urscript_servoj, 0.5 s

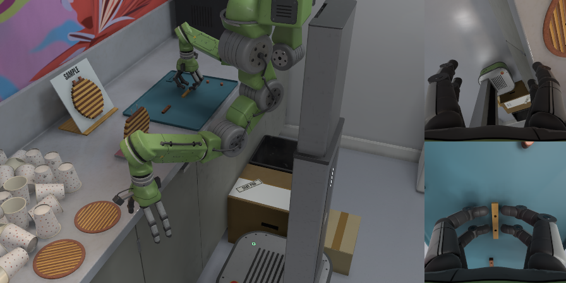R joints 13 -6 67 41 134 128 -58, 522 -299 21, 0 0 -100, -100 0 0, 18, tips 19 -17 130, 18 17 131, -18 17 131, -18 -17 131. L joints 62 -24 64 74 116 152 -156, 251 517 43, 0 0 -100, 87 -50 0, 126, tips 18 74 147, 18 -74 147, -18 -74 147, -18 74 147. Torso joints 775. Base. Camera -308 1288 940, 34 -75 -56, -92 -40 -3
servoj([0.2242, -0.1088, 1.1756, 0.7155, 2.3434, 2.2282, -1.0186]) # right
rq_move(219) # right
set_thumb([0.019, -0.017, 0.130]) # right
set_index([0.018, 0.017, 0.131]) # right
set_middle([-0.018, 0.017, 0.131]) # right
set_ring([-0.018, -0.017, 0.131]) # right
servoj([1.0836, -0.4109, 1.1136, 1.2936, 2.0311, 2.6582, -2.7166]) # left
rq_move(0) # left
set_thumb([0.018, 0.074, 0.147]) # left
set_index([0.018, -0.074, 0.147]) # left
set_middle([-0.018, -0.074, 0.147]) # left
set_ring([-0.018, 0.074, 0.147]) # left
set_torso([0.775])
set_base([0.000, 0.000, 0.0000])

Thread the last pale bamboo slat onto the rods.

servoj([0.2235, -0.1059, 1.1390, 0.7259, 2.3673, 2.1899, -0.9931]) # right
set_index([0.018, 0.016, 0.131]) # right
set_middle([-0.018, 0.016, 0.131]) # right
